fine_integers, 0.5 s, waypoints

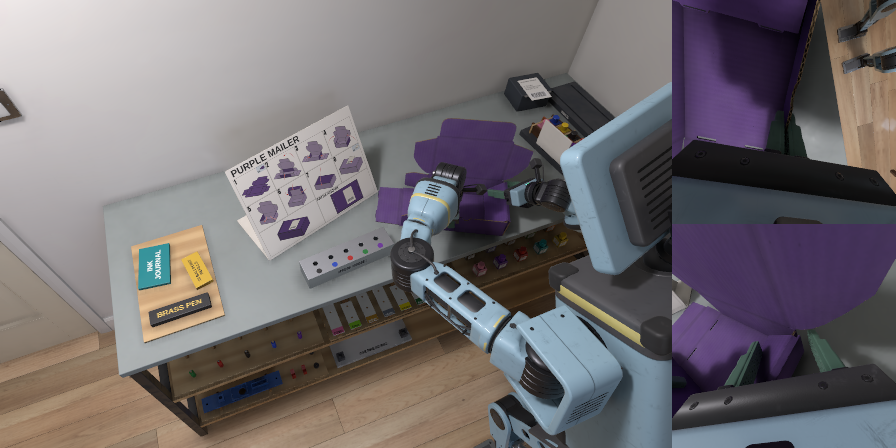R 630 -92 58, 77 19 -61, 15 -98 -11, 64. L 584 105 42, -6 -16 -98, -86 51 -3, 2. Base. Camera -79 693 1184, 56 -19 -81, -37 -93 -4
63040,-9207,5773,-26729,-1374,-13040,6447,58425,10461,4230,14877,-26062,1688,246,0,0,0

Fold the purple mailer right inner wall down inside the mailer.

61142,-8025,5373,-28720,3741,-12126,4989,58387,10347,3830,14814,-26083,1600,0,1,0,0
